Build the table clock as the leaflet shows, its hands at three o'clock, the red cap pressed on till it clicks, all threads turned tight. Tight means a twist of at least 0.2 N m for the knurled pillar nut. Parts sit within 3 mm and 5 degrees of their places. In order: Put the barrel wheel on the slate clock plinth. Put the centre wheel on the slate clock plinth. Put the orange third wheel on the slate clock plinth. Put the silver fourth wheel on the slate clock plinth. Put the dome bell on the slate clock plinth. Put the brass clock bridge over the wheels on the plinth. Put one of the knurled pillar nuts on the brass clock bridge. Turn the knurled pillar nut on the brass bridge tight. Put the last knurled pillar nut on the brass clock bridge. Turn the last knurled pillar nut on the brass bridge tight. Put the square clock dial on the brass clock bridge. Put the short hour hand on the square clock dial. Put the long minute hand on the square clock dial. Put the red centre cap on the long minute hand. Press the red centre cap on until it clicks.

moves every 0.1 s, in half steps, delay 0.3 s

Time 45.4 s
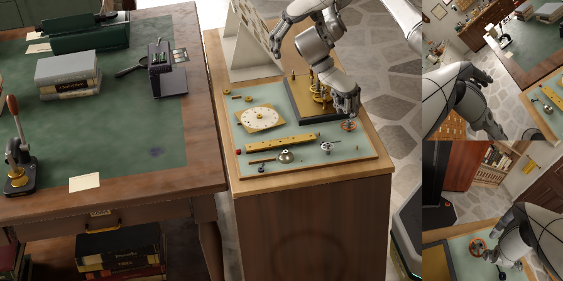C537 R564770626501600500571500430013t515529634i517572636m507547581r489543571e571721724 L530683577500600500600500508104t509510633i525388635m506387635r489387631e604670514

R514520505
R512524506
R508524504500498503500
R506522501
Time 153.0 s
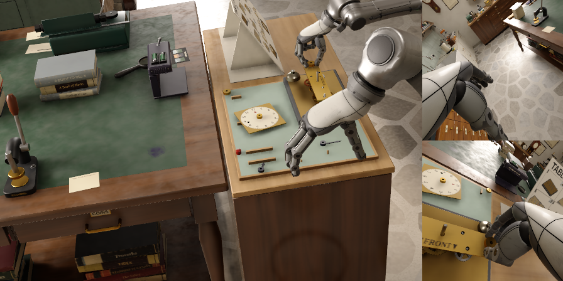C537 R548767697501600499409501541016t516534634i526566635m506566635r489545564e658726689 L529683472500600500600500510104t509510633i525388635m506387635r489387631e604670410

R503494498502560499500t500507499i499496499m500496499
R503494498502534499500t500503500i500499500m500499500r500500501
Rt500500499i500501500m500500499
R503494498t500500499m500501499
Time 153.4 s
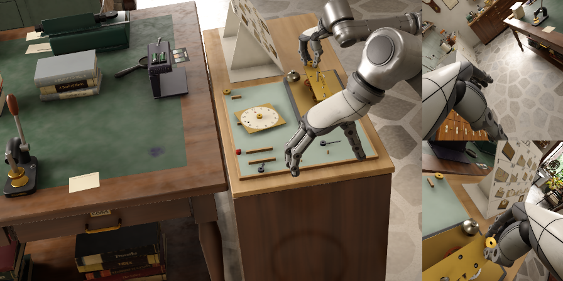C537 R547767697499600499454500589016t516533634i526565635m506566635r489546561e646737681 L528683472500600500600500510104t509510633i525388635m506387635r489387631e604670410

R502494499502496499500t500499499i500501499
R502494499500476500500t500499500i500501500m500501500
R502496499500452500500t499497500i500503500m500503500
R504498499500428500500t499493500i500508500m500509500r500499503
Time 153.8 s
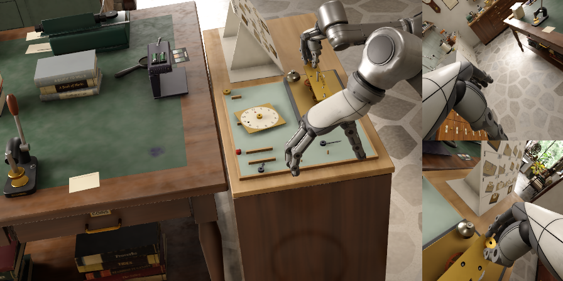C537 R548767696500600500462500593019t516532633i526568636m506567635r489545562e644738681 L529683472500600500600500510104t509510633i525388635m506387635r489387631e604670410

R504498499500408500500t499493501r500499505
R504496499498400501500t499496501r500499506
R502496499497400502500t500499500m501501500r500499505
R502496499497400502500t500501500r500499504
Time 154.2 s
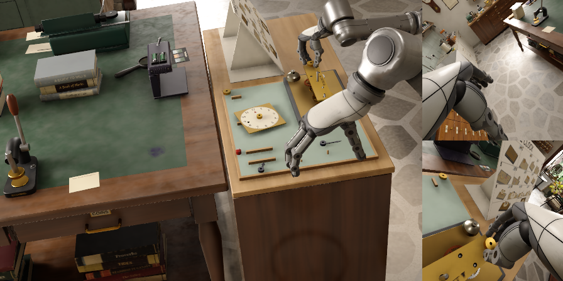C537 R548767696501600500427501569030t515527633i526573635m506574635r489545564e655730687 L529683472500600500600500510104t509510633i525388635m506387635r489387631e604670410

R503494500498400501500
R501494502498402501500e468430524
R501494502497406502500r500500501
R500492500497404502500
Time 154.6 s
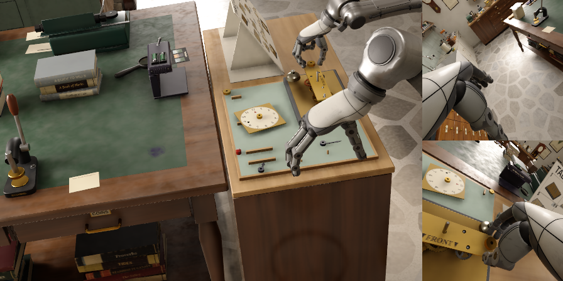C537 R548767696502600501400502499035t514525634i526576635m507576635r489543570e659710696 L529683472500600500600500510104t509510633i525388635m506387635r489387631e604670410

R500494497497400502500
R499494496497398500500
R499494496499400498500
R502494496499416498500
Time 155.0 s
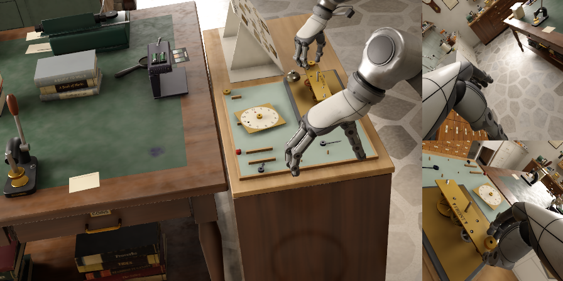C537 R548767697500600501427501432034t514525634i526576635m507576635r489543571e646707696 L529683472500600500600500510104t509510633i525388635m506387635r489387631e604670410

R502494496499436498500
R503496498499464498500
R503496498502488499500
hold
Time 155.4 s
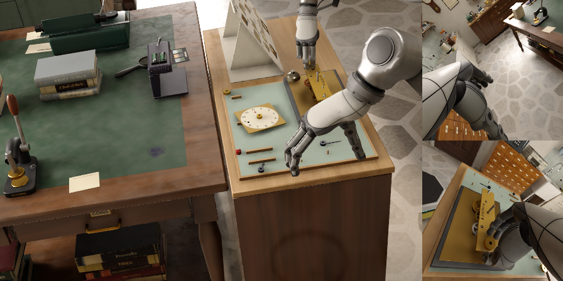C537 R547767697499600500486500401034t514525634i526576635m507576635r489543571e627709691 L528683472500600500600500510104t509510633i525388635m506387635r489387631e604670410

hold
Rt500501500i499499500m500499500
Rt501505500i499496500m500495500
R502498499i500496500
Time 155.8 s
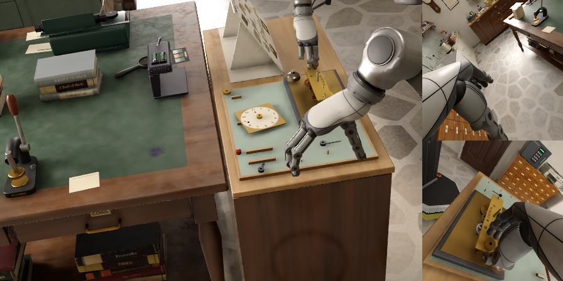C537 R548767697500600500496500400034t514525634i526576635m507576635r489543571e625709691 L529683472500600500600500510104t509510633i525388635m506387635r489387631e604670410

Rt501504500i500496500m500495500
R503498498t501504500i500496500m500495500
Ri500496500m500495500
Rt501504500i500496500m500495500
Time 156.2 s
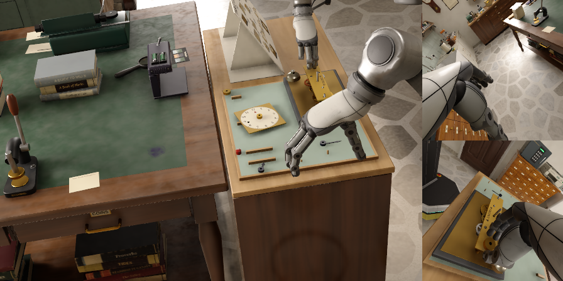C537 R547767697500600500496500400026t515530634i526572635m507572635r489543571e625709691 L529683472500600500600500510104t509510633i525388635m506387635r489387631e604670410

Rt500499500i500496500m500495500
Ri500496500m500500499
Rt500502499i500499500m500498499
Rt501508498i500499499m499497498r500500499
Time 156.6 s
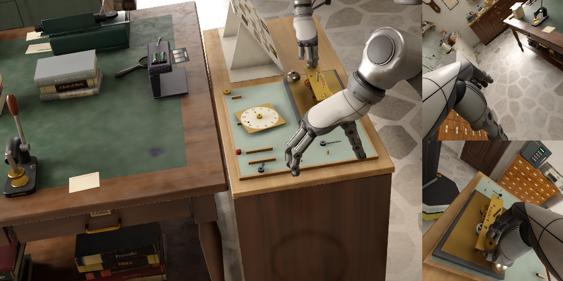C537 R547767697500600500496500400019t515531634i526567635m507567636r489543571e625709691 L529683472500600500600500510104t509510633i525388635m506387635r489387631e604670410

Rt501511498i499498499m499495499r500500497
Rt501510498i499497499
Rt501508498r500500497
Rt500508498m500495498r500500497
R503500498t500508498r500500497
